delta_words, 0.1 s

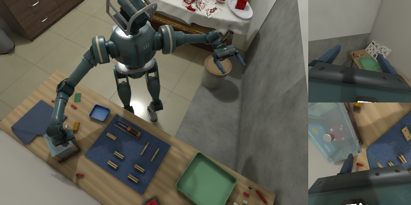R -501 1146 350, 0 100 -1, 89 1 46, 39. L 414 785 639, 38 13 -91, -92 -1 -39, 110. Base. Camera 1308, 1 88 48, 100 -1 0

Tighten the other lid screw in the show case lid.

R right 1 up 32 away 7 tipnear 2 ccw 5 tipleft 1 open 31 L right 0 B500500500
